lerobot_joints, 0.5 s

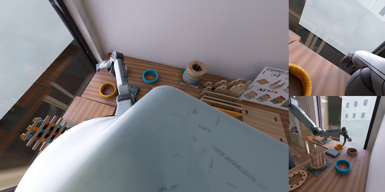R joints 44 36 65 36 -78 -56, 655 -360 929, 8 6 -100, 97 22 9, 115, tips 20 -30 137, 27 145 135, 5 147 134, -16 149 130. Torso joints 713. Base. Head -57 64. Camera 63 -52 1672, 24 -37 -90, -84 -54 0
{"j1.pos": 43.6, "j2.pos": 35.7, "j3.pos": 64.8, "j4.pos": 36.2, "j5.pos": -78.4, "j6.pos": -56.2, "grip.pos": 100, "thumb_x.pos": 19.6, "thumb_y.pos": -30.1, "thumb_z.pos": 137.2, "index_x.pos": 27.2, "index_y.pos": 144.7, "index_z.pos": 134.6, "middle_x.pos": 5.3, "middle_y.pos": 146.7, "middle_z.pos": 133.8, "ring_x.pos": -16.1, "ring_y.pos": 148.9, "ring_z.pos": 129.7, "t1.pos": 713.4, "forward.pos": 0.0, "left.pos": 0.0, "turn_left.pos": 0.0, "pan.pos": -57.3, "tilt.pos": 64.1}

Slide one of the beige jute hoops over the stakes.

{"j1.pos": 48.2, "j2.pos": 44.8, "j3.pos": 44.8, "j4.pos": 29.2, "j5.pos": -63.1, "j6.pos": -50.3, "grip.pos": 100, "thumb_x.pos": 19.6, "thumb_y.pos": -35.8, "thumb_z.pos": 134.1, "index_x.pos": 27.2, "index_y.pos": 147.3, "index_z.pos": 134.4, "middle_x.pos": 5.3, "middle_y.pos": 147.4, "middle_z.pos": 134.9, "ring_x.pos": -16.1, "ring_y.pos": 149.4, "ring_z.pos": 130.0, "t1.pos": 713.4, "forward.pos": 0.0, "left.pos": 0.0, "turn_left.pos": 0.0, "pan.pos": -57.3, "tilt.pos": 64.1}
